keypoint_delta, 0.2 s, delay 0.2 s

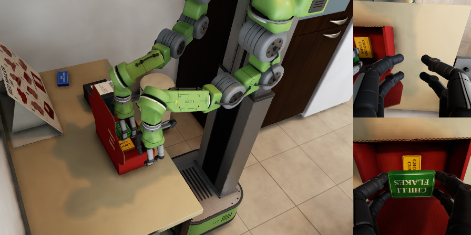R -105 945 879, 0 100 0, 50 0 -86, 80, tips 19 -49 146, 18 47 147, -18 47 146, -18 -49 146. L 1 888 712, -2 100 3, 49 3 -87, 30, tips 18 23 146, 18 -23 147, -18 -22 146, -18 23 147. Base. Camera 1062, 8 70 71, 99 -11 0

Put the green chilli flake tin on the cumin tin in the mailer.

R494550498509499488494499513t500514499i500479498m500478498r500524498 L500500500498500504502500496t500500500i500500500m500500500r500500499 B500500500
